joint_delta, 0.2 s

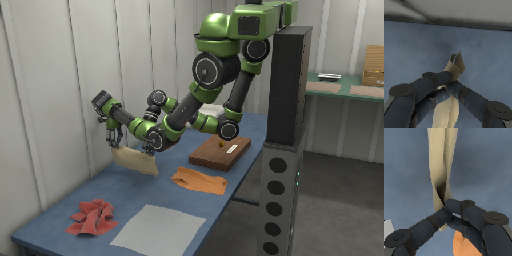R joints -28 10 110 37 -96 130, 455 54 999, 0 4 -100, -1 -100 -4, 0, tips 0 -5 145, 12 5 147, -12 5 146. L joints -12 33 77 36 -100 111, 642 49 998, 0 6 -100, -1 -100 -6, 0, tips 0 7 146, 12 -4 146, -12 -3 147. Torso joints 698. Base. Camera -306 1271 1690, 38 -84 -38, -91 -41 -1

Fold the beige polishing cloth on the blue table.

R513466511538540478500t500521488i500483491m500484492 L484487508461499504501t500478488i500517492m500517491 B500500500
